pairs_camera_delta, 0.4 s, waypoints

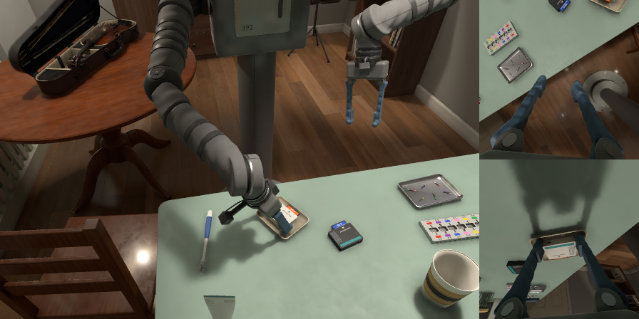R 96 156 839, 35 50 79, -61 -51 60, 69. L 354 -115 902, 7 91 40, -82 -17 54, 56. Camera 713, -4 -74 -67

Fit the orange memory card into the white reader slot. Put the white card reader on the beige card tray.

R: position x=+0 y=+2 z=+2 grip=+10 | L: position x=+0 y=+0 z=+0 rotation rx=-0.1 ry=+0.0 rz=+0.0
